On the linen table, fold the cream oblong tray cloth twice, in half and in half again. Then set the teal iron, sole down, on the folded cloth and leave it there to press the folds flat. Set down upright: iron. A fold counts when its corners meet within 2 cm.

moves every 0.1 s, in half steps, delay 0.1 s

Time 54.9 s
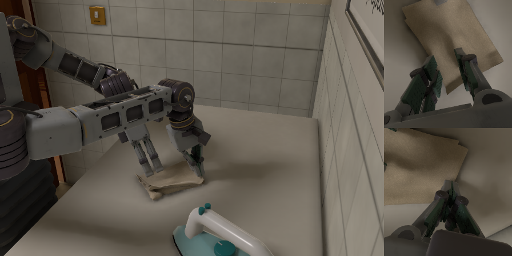C526 R502635460523597511587474542000e412572387 L472633461536592482522472406035e425610564

R497506499 L497504499
R497500499 L497502499
R497500499
hold
hold
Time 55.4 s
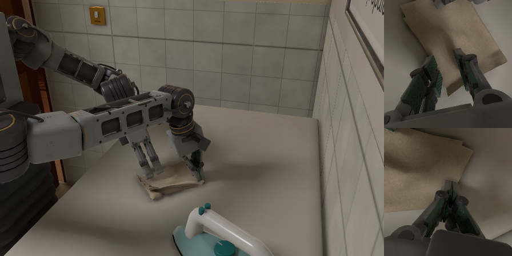C526 R502638460523597511587474542000e412574387 L472634461536592482522473406034e425611564

hold
R497498499
hold
R499500498
R499500498
R497500499 L497500499
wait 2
R502500499
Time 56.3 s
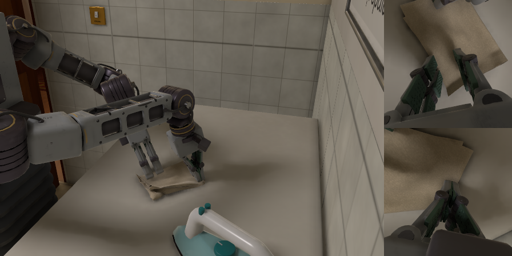C526 R502639460523597511587474542000e412574388 L472634461536592482522473406034e425611564

R508500503
R511498506
R514498508
R516496507
R514496508
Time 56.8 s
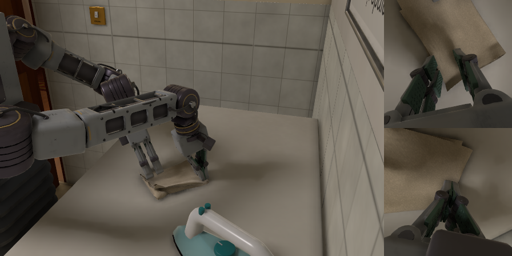C526 R506639461523597511587475542000e413574392 L472634461536592482522473406034e425611564

R508496505
hold
hold
hold
L497490499
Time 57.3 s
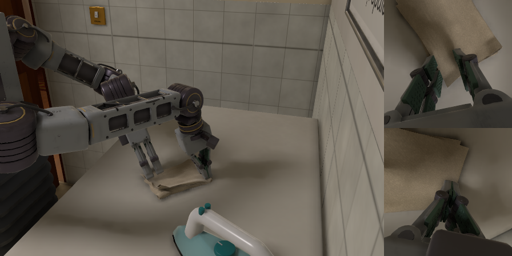C526 R507639462523597511587474542000e413574395 L472634461536592482522473406034e425611564

L497480497502502499500
L496476495509504495500
L495476493516508492500
L493482492522510490500
L495488493524510489500
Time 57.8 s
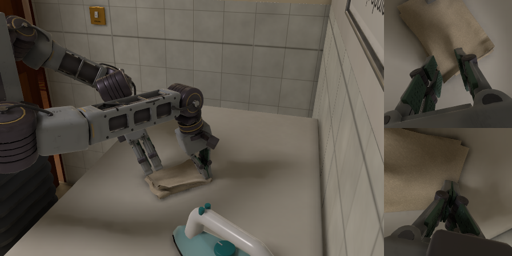C526 R508639462523597511587474542000e413574395 L472630460539591488517480404035e428609561

L495492493522510491500
L495494493521510492500
L495494493517508494500
L495496498513506495500
hold
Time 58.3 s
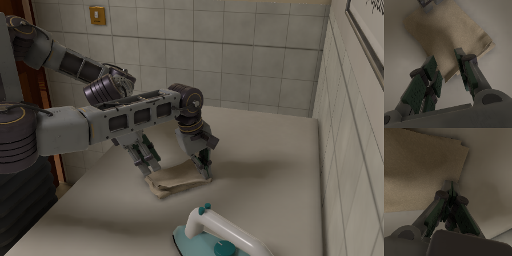C526 R508639462523597511587474542000e413574395 L471629459545589501508497400035e433607554

L497496499
hold
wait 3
L497498497
hold
hold
